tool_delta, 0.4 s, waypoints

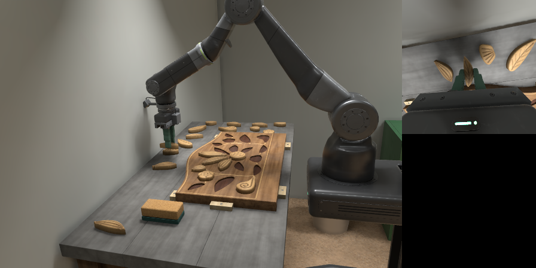R -140 393 1091, -1 100 0, 37 0 93, 20. Base. Camera 1259, -2 32 95, 100 7 0

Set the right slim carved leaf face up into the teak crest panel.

R393535493500499559491 B500500500
